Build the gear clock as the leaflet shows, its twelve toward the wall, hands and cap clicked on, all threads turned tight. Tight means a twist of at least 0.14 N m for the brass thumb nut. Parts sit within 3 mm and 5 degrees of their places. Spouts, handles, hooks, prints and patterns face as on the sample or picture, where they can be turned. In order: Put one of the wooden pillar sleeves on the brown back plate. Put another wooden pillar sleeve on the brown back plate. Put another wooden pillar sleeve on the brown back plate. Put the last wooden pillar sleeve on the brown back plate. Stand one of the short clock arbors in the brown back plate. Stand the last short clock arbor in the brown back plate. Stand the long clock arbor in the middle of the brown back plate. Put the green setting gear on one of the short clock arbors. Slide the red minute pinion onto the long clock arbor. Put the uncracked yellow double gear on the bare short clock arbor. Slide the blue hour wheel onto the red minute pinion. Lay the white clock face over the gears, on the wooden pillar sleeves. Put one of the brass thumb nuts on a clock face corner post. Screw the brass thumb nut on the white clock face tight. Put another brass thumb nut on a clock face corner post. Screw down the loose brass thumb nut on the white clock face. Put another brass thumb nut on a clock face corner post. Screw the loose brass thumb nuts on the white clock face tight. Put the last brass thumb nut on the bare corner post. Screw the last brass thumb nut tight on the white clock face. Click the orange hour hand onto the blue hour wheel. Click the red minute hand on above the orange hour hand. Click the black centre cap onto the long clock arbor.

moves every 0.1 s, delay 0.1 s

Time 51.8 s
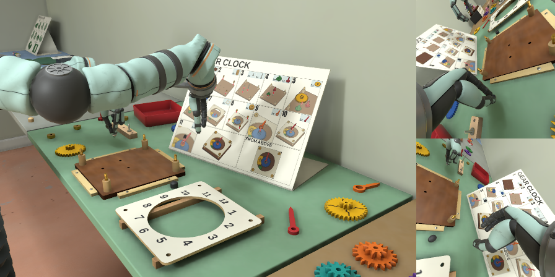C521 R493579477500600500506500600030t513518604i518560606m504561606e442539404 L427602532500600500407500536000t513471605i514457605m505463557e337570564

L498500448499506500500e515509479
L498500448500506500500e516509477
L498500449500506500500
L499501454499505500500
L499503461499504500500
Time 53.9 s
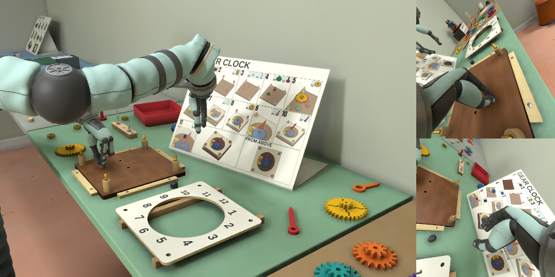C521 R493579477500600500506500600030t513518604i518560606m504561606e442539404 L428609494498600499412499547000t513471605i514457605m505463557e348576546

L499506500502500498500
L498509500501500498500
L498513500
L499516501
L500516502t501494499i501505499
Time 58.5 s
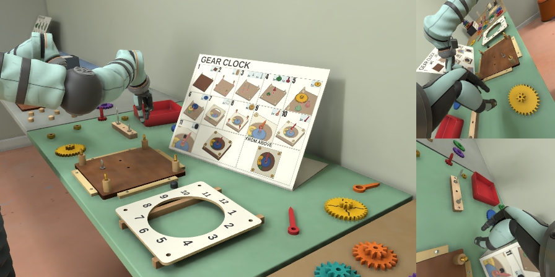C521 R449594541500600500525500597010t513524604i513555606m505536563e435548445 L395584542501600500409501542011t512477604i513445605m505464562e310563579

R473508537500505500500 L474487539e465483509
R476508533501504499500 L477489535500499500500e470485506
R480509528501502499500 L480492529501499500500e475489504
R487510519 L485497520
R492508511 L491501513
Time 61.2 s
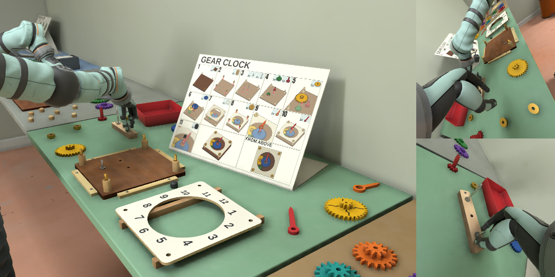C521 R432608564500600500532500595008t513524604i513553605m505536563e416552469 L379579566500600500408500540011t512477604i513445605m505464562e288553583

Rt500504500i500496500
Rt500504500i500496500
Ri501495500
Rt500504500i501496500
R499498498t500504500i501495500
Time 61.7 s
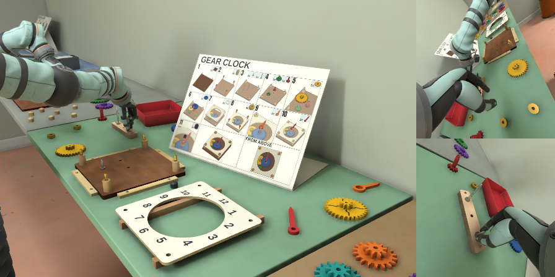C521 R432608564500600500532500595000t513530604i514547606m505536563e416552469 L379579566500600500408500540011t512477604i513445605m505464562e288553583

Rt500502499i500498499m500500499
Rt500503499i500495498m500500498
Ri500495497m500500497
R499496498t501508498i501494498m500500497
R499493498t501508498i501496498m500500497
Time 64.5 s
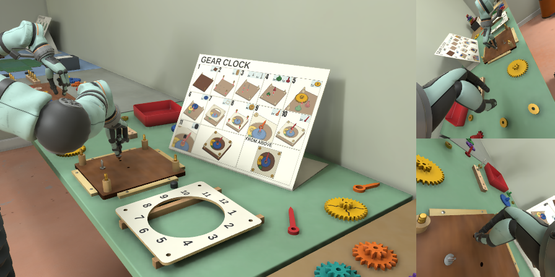C521 R437606507500600500532500595000t513529605i514543605m505537557e438555411 L379579566500600500408500540011t512477604i513445605m505464562e288553583

R501502503498500502500 L529506510
R502502501 L540509516
R501501499 L547511519500499500500
R499502499 L549512518e549511490
R499502499 L548512518e550509487
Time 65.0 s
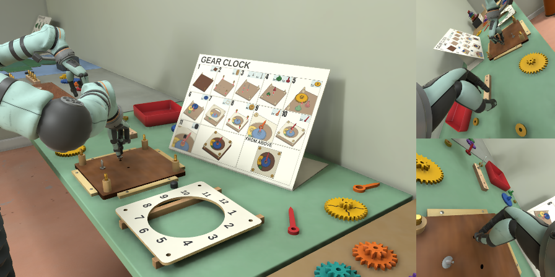C521 R437608508498600498532502595000t513529605i514543605m505537557e438556413 L398584574499600499408500540011t512477604i513445605m505464562e310558582

L543511516
L536511514
R499499499 L526511510
L516511506
L508506503
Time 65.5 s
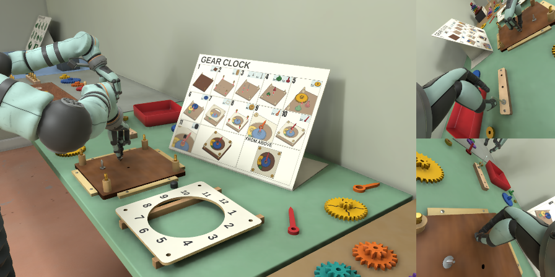C521 R437608508498600498531502595000t513530605i514543605m505537557e438556413 L417591582499600499408499540011t512477604i513445605m505464562e327559577

hold
hold
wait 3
L500498499
hold
hold
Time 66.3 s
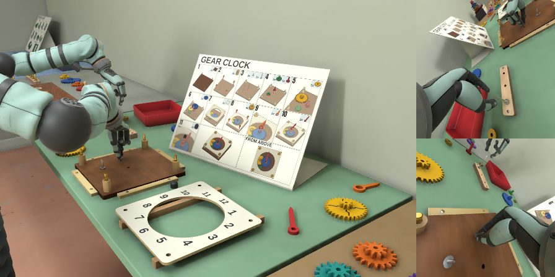C521 R437608508498600498532502595000t513530605i514543606m505537557e438556413 L419593583500600500408500539011t512477604i513445605m505464562e329559576

R499502499501500499500 L499508499
R498506499502500498500 L499517498
R499510499 L500520499
R499513499 L500519500
R499514499t502508498i500497499 L500511499
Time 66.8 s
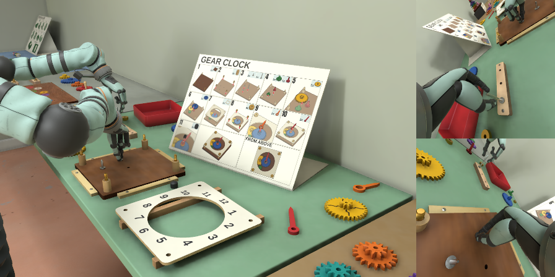C521 R437611508500600500531499595000t512530605i514543605m505537557e437558412 L419601583500600500408500539011t512477604i513445605m505464562e329563574

R500516499t501508498i500496498 L500503500
R500516499
R501515499
R501508499
R501502498
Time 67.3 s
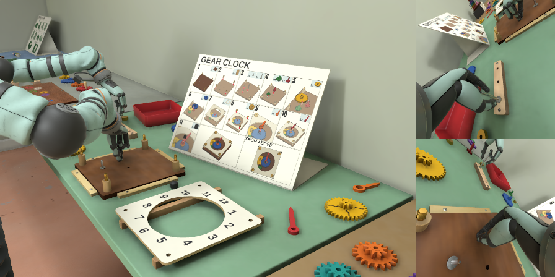C521 R437611508500600500531500595000t511530604i514543605m505537557e437558413 L419602583500600500408500539011t512477604i513445605m505464562e330563573

R501500499
hold
L498497498
hold
Rt501506498i500498499
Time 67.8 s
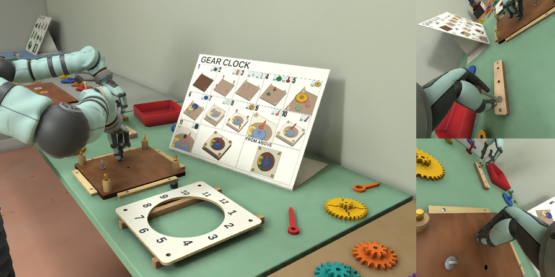C521 R437610508500600500531500595000t511529605i514542605m505537557e437558413 L419602583500600500408500539011t512477604i513445605m505464562e329563573

R499500498t500502500i500499500
R499499498t500499500i500501500
Rt500498500
Rt500498500i500501500
Rt500497500i499503501
Rt501495500i499508501m500500501
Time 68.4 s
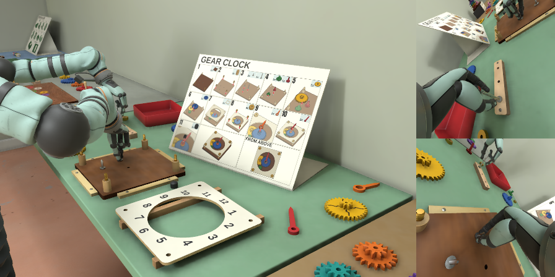C521 R437610508500600500532500595000t511527605i514543605m505537557e437558412 L419602583500600500408500539011t512477604i513445605m505464562e329563573

Rt501492499i498518500m500500503
R500496499t501495500i498519499m500500504
R502485497t501499500i499510497
R505473491t501503500i500500499
R512469478500498500500m500500501
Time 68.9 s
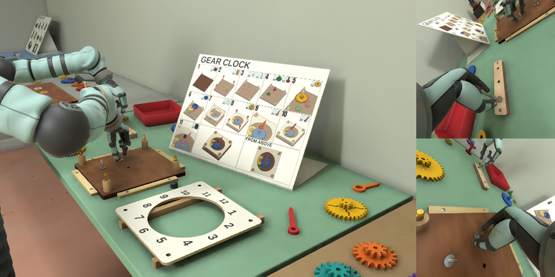C521 R438606507500600500532500595015t512521605i512560605m506536561e438554410 L419602583500600500408500539011t512477604i513445605m505464562e329563573

R520470466500496500500i500496501
R524472460500496500500
R525474458500496501500
R526476458500495501500m500500501
R526477458499495500500
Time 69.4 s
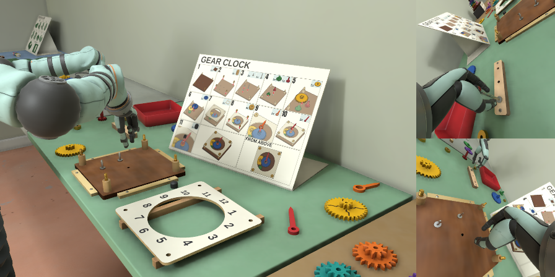C521 R449592490500600500526500597010t513524605i512556606m506536562e440541394 L419602583500600500408500539011t512477604i513445605m505464562e329563573

R525476459499495500500
R524476460500495500500
R522480463500496500500
R519485467500496500500
R514492476
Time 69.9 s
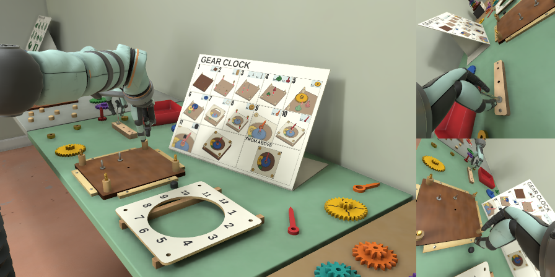C521 R465580466500600501516499599010t513524605i512555606m506536562e433526376 L419602583500600500408500539011t512477604i513445605m505464562e329563573

R510498484
R505500492
hold
R498498500
R498498500
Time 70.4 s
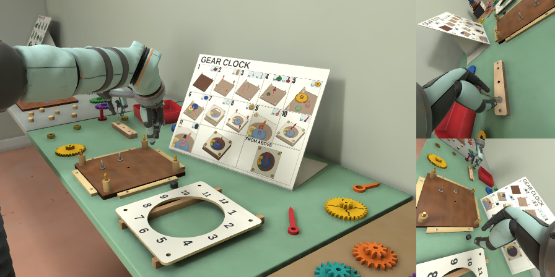C521 R469579460500600501515499599010t513524605i512555606m506536562e432525374 L419602583500600500408500539011t512477604i513445605m505464562e329563573

hold
hold
hold
R498499501
hold
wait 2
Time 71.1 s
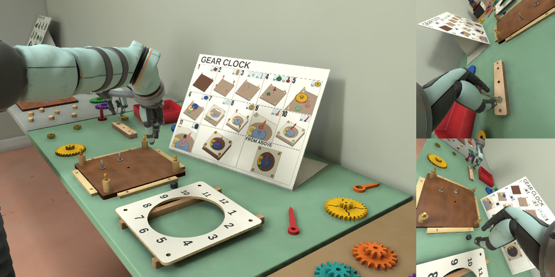C521 R469579461500600500515500599010t513524605i512555606m506536562e432525374 L419602583500600500408500539011t512477604i513445605m505464562e329563573

Lt500496500i500505500
L498499499
Li500505500
Lt500497500i500505500
Lt500497500i501505500
Li501506500
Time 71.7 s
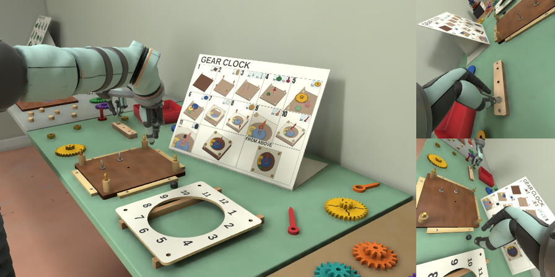C521 R469579461500600500515500599010t513524605i512555606m506536562e432525374 L419603583500600500408500539002t513472604i513452606m505463562e329563573

Lt500497501i501506500
Lt500497500
Li500502499
Lt501496498i501505498m500500499
Lt501495498m500500498
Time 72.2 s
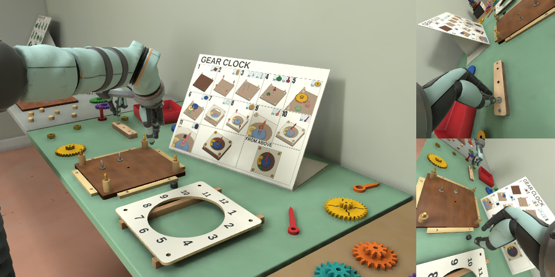C521 R469579461500600500515500599010t513524605i512555606m506536562e432525374 L419603583500600500408500539000t512471605i514458605m505463562e329563573

Lm500500497
L498499500
Lm500500497
hold
hold
L498496500
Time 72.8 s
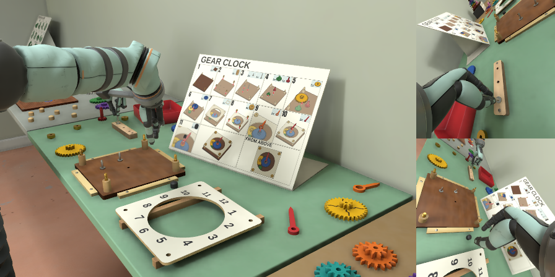C521 R469579461500600500515500599010t513524605i512555606m506536562e432525374 L419603583500600500408500539000t513472604i515459605m505463558e329563573

L498494500t501495499i500501500
L499490500
L500487497
L503486485t501494498
L506487471
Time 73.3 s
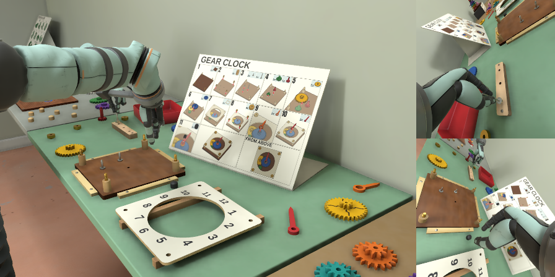C521 R469579461500600500515500599010t513524605i512555606m506536562e432525374 L419599582500600500408500539000t513471604i515457605m505463557e329562574

L510490459
L512494451
L513497448
L513498447
L512498448
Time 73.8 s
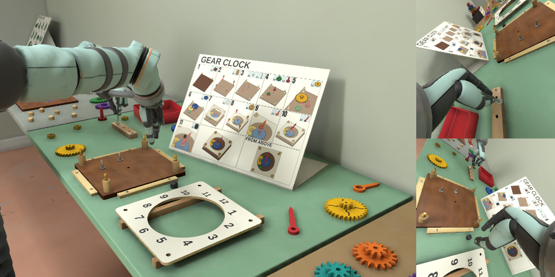C521 R469579461500600500515500599010t513524605i512555606m506536562e432525374 L427595557500600501408499539000t513470604i514457606m505463557e335564570

L512497448
L513497448e522506478
L513498448
L512498448
L512498449
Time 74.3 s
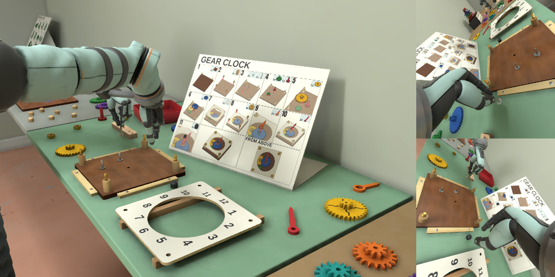C521 R469579461500600500515500599010t513524605i512555606m506536562e432526374 L435595527500600500408500539000t513470604i514457606m505463557e348566558

L512498449
L512500450e523495473
L510502455e521491478
L508505462e516494479
L505510475
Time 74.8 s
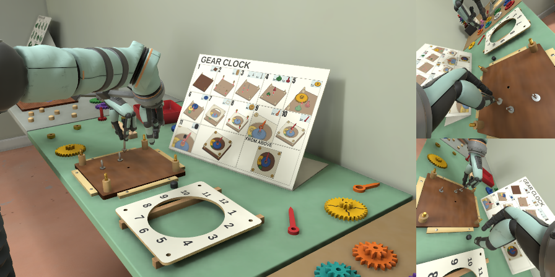C521 R469579460500600500515500599010t513524605i512555606m506536562e432526374 L443596501500600501408499539000t513470604i514457606m505463557e359564545

L502512487
L500507496
hold
L498499500
hold
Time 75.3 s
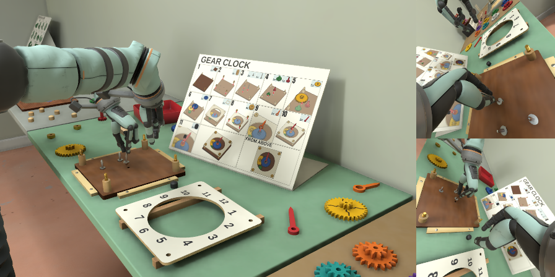C521 R469579461500600500515500599010t513524605i512555606m506536562e432526374 L445601495500600500408500539000t513470604i514457606m505463557e360565542

hold
L499499500499500497500
L498499500498500495500
L498499500498500494500
L498500500498500494500
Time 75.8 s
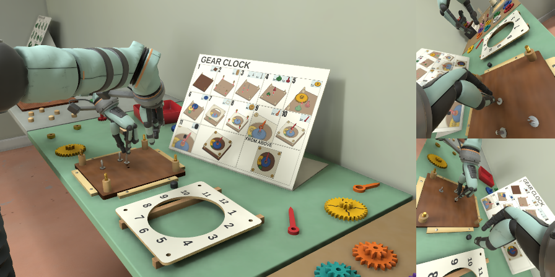C521 R469579461500600500515500599010t513524605i512555606m506536562e432526374 L445601495506600498408506539000t513470604i514457606m505463557e358567543

hold
hold
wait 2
L499499501
R498498500 L499500501
L499501501
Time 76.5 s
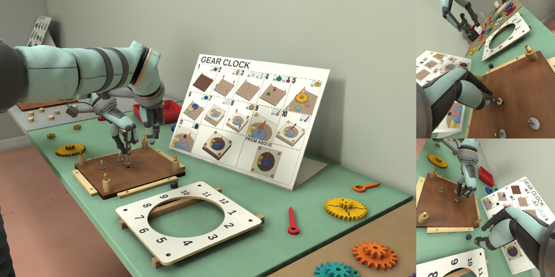C521 R469579461500600500515500599010t513524605i512555606m506536562e432526374 L445602495509600497409509539000t513470604i514457606m505463557e357568543

L499501500
L499501500
hold
hold
L498499500
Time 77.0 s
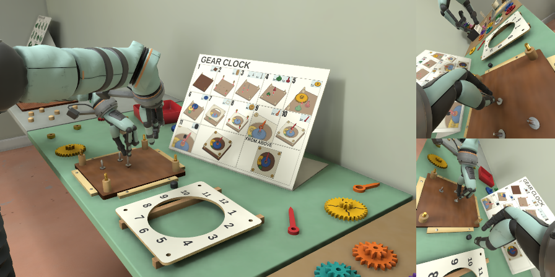C521 R469579460500600500515500599010t513524605i512555606m506536562e432525374 L445603495509600497409509539000t513470604i514457606m505463557e357569543

Lt502496500i500504499
L499500501
L499505501498500503500
L500511500497500507500
L500516500497501508500
L500517501497500508500
L500513502t499497499
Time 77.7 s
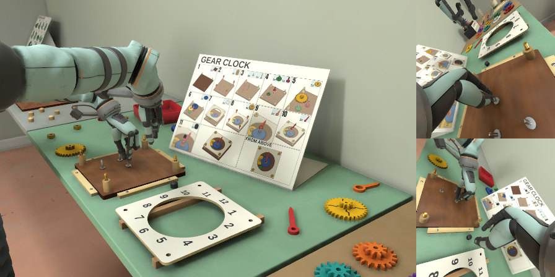C521 R468579460500600500515500599010t513524605i512555606m506536562e432526374 L445606494501600493408504540000t515469604i514457605m505463557e358568541

L499508502
L498510502
L499514502
L499514502t496499499
L499516502t497498499i501504498
